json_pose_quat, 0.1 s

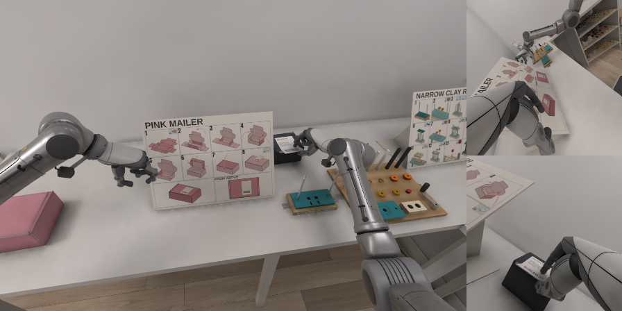R 817 -150 90, 36 40 -84, 75 42 52, 7, tips 16 33 134, 17 66 136, 7 47 81, -11 43 71. L 517 336 152, 5 2 -100, -40 92 0, 19, tips 16 -26 122, 17 -75 124, 7 -47 80, -11 -43 72. Base. Camera 138 13 644, 73 10 -67, 13 -99 0
{"right": {"position": [0.817, -0.150, 0.090], "rotation": [0.062, 0.464, 0.841, 0.272], "gripper": 0.007, "thumb": [0.016, 0.033, 0.134], "index": [0.017, 0.066, 0.136], "middle": [0.007, 0.047, 0.081], "ring": [-0.011, 0.043, 0.071]}, "left": {"position": [0.517, 0.336, 0.152], "rotation": [0.027, -0.202, 0.979, 0.005], "gripper": 0.019, "thumb": [0.016, -0.026, 0.122], "index": [0.017, -0.075, 0.124], "middle": [0.007, -0.047, 0.080], "ring": [-0.011, -0.043, 0.072]}, "base": [0.000, 0.000, 0.000]}

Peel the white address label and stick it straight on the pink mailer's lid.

{"right": {"position": [0.815, -0.150, 0.091], "gripper": 0.002, "thumb": [0.017, 0.036, 0.134], "index": [0.018, 0.060, 0.136], "middle": [0.006, 0.047, 0.080], "ring": [-0.011, 0.044, 0.071]}, "left": {"thumb": [0.015, -0.026, 0.122], "middle": [0.007, -0.047, 0.081]}}
